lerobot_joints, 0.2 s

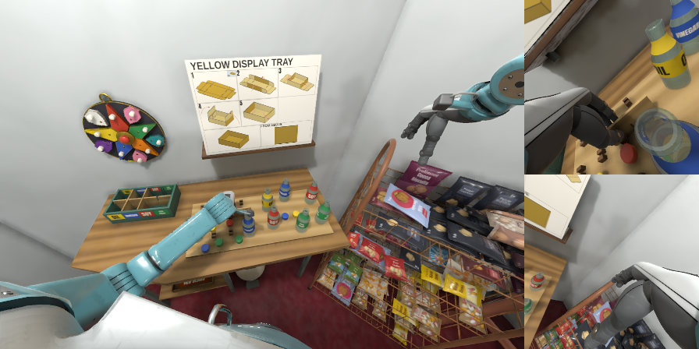R joints 87 46 -64 94 62 -86 43, 565 -253 395, 0 0 -100, 100 0 0, 96, tips 15 -12 123, 21 106 124, 4 106 125. L joints 13 23 -29 104 -9 -78 57, 466 246 55, 6 3 -100, -90 -42 -7, 14, tips 15 -32 125, 21 -61 126, 4 -62 126. Torso joints 441. Base. Camera 110 22 651, 69 19 -70, 26 -96 0
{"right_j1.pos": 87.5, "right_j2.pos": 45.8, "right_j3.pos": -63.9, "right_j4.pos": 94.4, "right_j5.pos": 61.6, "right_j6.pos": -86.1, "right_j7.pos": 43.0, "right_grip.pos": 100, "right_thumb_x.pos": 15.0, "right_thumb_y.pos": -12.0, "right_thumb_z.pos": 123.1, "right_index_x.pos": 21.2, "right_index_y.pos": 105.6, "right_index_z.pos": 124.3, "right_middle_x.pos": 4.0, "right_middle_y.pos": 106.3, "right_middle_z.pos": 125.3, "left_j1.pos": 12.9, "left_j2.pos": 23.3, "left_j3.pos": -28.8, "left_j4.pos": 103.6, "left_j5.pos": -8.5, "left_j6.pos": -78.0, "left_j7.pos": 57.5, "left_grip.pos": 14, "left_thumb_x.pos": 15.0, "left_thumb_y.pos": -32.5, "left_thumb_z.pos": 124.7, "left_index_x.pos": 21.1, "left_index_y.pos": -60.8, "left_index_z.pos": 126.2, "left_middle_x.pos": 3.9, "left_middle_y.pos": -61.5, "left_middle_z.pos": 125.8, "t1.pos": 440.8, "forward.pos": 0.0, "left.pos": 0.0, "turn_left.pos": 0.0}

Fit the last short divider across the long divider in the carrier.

{"right_j1.pos": 87.5, "right_j2.pos": 45.8, "right_j3.pos": -63.9, "right_j4.pos": 94.4, "right_j5.pos": 61.6, "right_j6.pos": -86.1, "right_j7.pos": 42.9, "right_grip.pos": 100, "right_thumb_x.pos": 15.0, "right_thumb_y.pos": -12.0, "right_thumb_z.pos": 123.1, "right_index_x.pos": 21.2, "right_index_y.pos": 105.6, "right_index_z.pos": 124.3, "right_middle_x.pos": 4.0, "right_middle_y.pos": 106.3, "right_middle_z.pos": 125.3, "left_j1.pos": 12.7, "left_j2.pos": 23.3, "left_j3.pos": -29.2, "left_j4.pos": 102.3, "left_j5.pos": -8.9, "left_j6.pos": -76.6, "left_j7.pos": 58.2, "left_grip.pos": 3, "left_thumb_x.pos": 15.0, "left_thumb_y.pos": -38.5, "left_thumb_z.pos": 124.2, "left_index_x.pos": 21.1, "left_index_y.pos": -53.2, "left_index_z.pos": 125.6, "left_middle_x.pos": 3.9, "left_middle_y.pos": -55.7, "left_middle_z.pos": 125.2, "t1.pos": 440.8, "forward.pos": 0.0, "left.pos": -0.1, "turn_left.pos": 0.0}
